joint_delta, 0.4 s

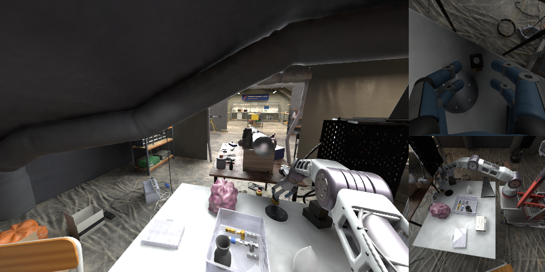R joints 8 65 46 19 48 45, 1172 -63 809, 40 19 -90, 45 -89 1, 48, tips 19 -32 147, 18 32 147, -18 32 147, -18 -32 147. Torso joints 310. Base. Camera 332 212 1336, 95 23 -21, 24 -97 0

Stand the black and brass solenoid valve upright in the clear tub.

R499573421510518465499i500499499m500500500r500500500 B500500500
